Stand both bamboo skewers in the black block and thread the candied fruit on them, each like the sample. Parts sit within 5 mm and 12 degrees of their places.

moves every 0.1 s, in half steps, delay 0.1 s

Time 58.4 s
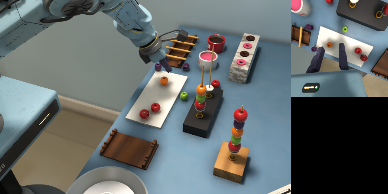C542 R509658451548588508517500401040e465561389

R464540585501474501500
R467536580500476500500e519538549
R471528564501480499500
R481520543501486499500
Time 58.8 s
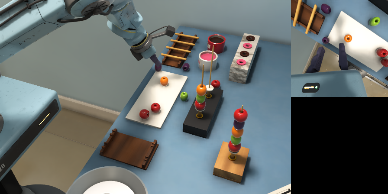C542 R501667470545588517535500406040e469568401

R492510520500494500500
hold
hold
hold
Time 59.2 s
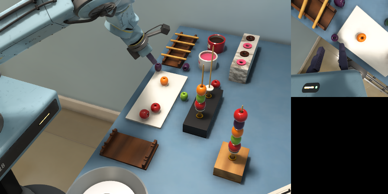C542 R499670476544588520541500409040e470571405

R507516501
R514532506
R518540510
R518540510
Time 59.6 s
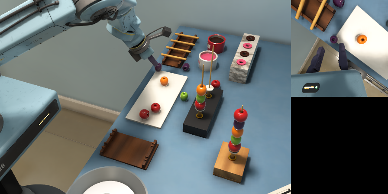C542 R500673476544588520541500409040e471574406

R514532508
R510522507
R504514504
R501506501
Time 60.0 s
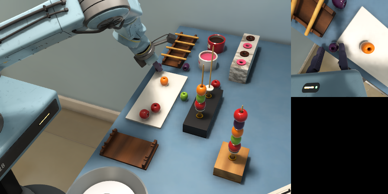C542 R504680478544588520541500409040e473580409

hold
R500500500500500500482
hold
hold
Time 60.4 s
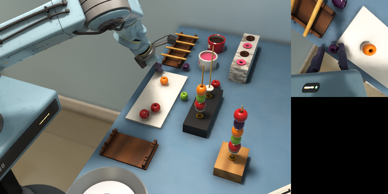C542 R504681479544588520541500409038e474581409

hold
R500500500500500500497
hold
hold
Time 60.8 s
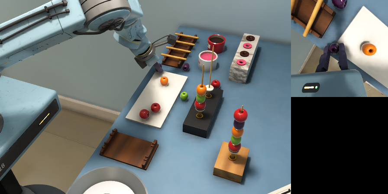C542 R504681479544588520541500409023e474581409

R503476497e496486487
R504450490
R511434469499504501500
R516430449499506504500
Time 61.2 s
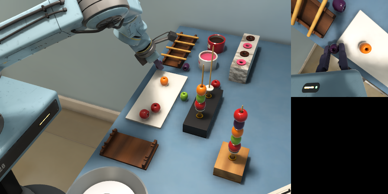C542 R504676478544588520541500409023e472577407

R523432433499506504500
R525434426499506504500e477448432
R525436423499508504500e475454431
R526438422499508504500
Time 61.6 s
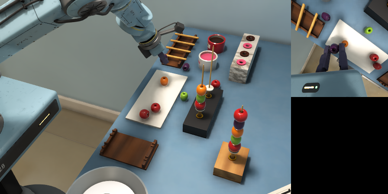C542 R508661464542589517537500407023e467564395

R525440423499508504500
R526440422499508504500
R527442421499506504500
R527444421499508504500e470476442
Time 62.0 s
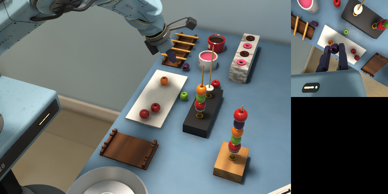C542 R514647446540590514531500405023e460555381

R527444421499508504500e470480442
R526446419499508504500e471484447
R527446418497508503500e470486451
R525452423497506503500
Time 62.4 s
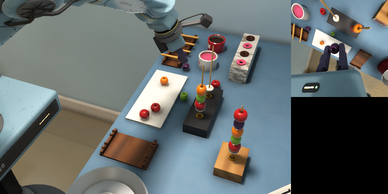C542 R520634428538592511525501403023e453550368

R521462439500506503500
R515476459500504503500
R508488480
hold
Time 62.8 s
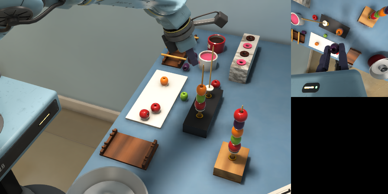C542 R524626415537593509522500402023e448548361

hold
hold
R517502503503500500500
R531504505504500501500
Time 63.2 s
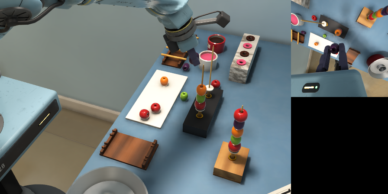C542 R525625414536593508522500402023e448548361

R531508505504500501500
R523510505504500501500
R511514503503500500500
R503522500
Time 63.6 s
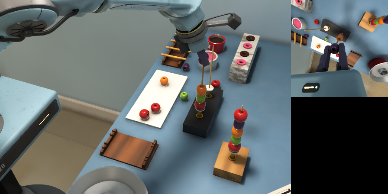C542 R531627415535593511521504402023e452553361

R499528501
R500538500
R500552500
R499562501
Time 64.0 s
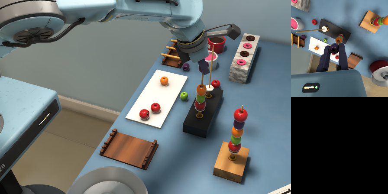C542 R531635415536593511521504402023e454556361

R499556501
R500540500e516524496
R500522500e508516494
hold
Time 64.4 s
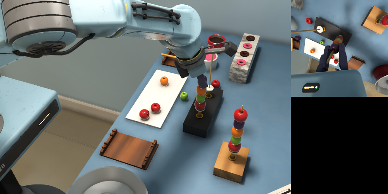C542 R531646415536593512521504402023e458561361

hold
hold
R500500500500500500517
hold
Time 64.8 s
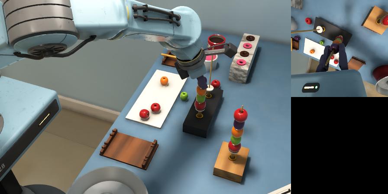C542 R531646415536593512521504402023e459561361

hold
hold
hold
hold
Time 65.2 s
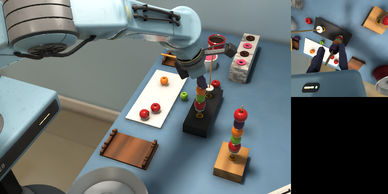C542 R531646415536593512521504402040e459561361

hold
R493480493
R486460489
R477454489
R473464496501496499500
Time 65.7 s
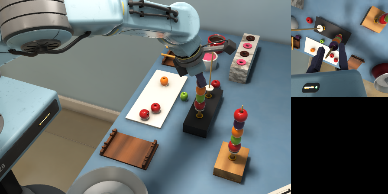C542 R529642414536593512521504402040e456558360

R465498505500490494500
R456534513500484492500
R448560519501480490500e499500496
R441572520501478487500e504504501
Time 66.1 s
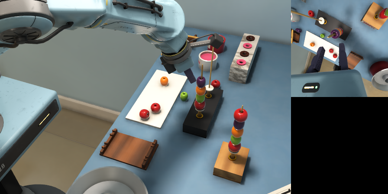C542 R522641415539591514529503404040e451554358

R442568522503478489500e509504508
R448560522504480490500e514518500
R448560519503480491500e522548471
R445564519503478491500e528576449
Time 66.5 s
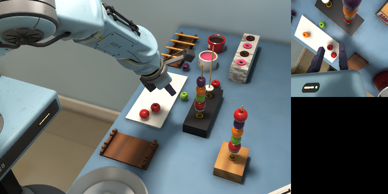C542 R509656420543587523544501410040e453556359

R448562519504478490500
R459548519506482491500
R472532514504488493500
R486516506
